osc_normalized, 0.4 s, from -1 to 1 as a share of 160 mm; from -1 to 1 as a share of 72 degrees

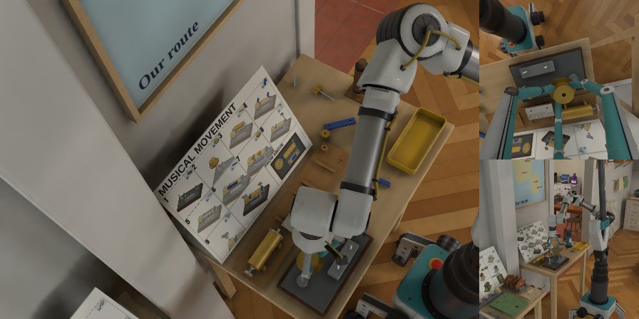R 331 289 919, 0 -1 -100, 65 76 -1, 34, tips 0 -16 197, 26 14 200, -22 11 199. Base. Camera 124 591 2134, 37 -29 -88, -77 -63 -12

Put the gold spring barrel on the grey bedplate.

[0.003, -0.008, 0.003, 0.000, 0.000, 0.000, 0.78, 0.000, 0.000, 0.000, 0.000, 0.000, 0.000, -0.001, -0.006, -0.003, 0.000, 0.177, 0.000]
